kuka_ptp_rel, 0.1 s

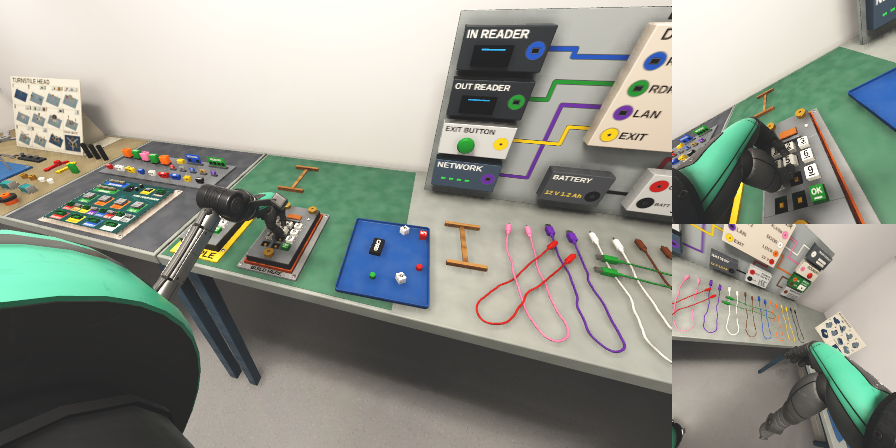R joints 118 106 -67 134 -89 103 -137, 289 -398 362, -1 1 -100, 94 -34 -1, 96, tips 15 -12 123, 21 106 124, 4 106 125, -13 107 122, -28 104 102. L joints -4 31 25 111 31 -67 17, 465 464 52, 21 -8 -98, -90 -40 -16, 4, tips 15 -33 124, 16 -60 125, 7 -45 63, -10 -43 56, -22 -41 51. Torso joints 321. Base. Camera 96 47 505, 64 43 -64, 54 -84 -3

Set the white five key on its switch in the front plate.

L: PTP_REL {A1 1.67, A2 1.24, A3 -1.96, A4 -0.72, A5 -1.37, A6 -2.47, A7 0.73}
L: GRIP(0.0)
L: SET_thumb({thumb_x 0.3, thumb_y 0.9, thumb_z 0.3})
L: SET_index({index_x -0.1, index_y -1.5, index_z 0.7})
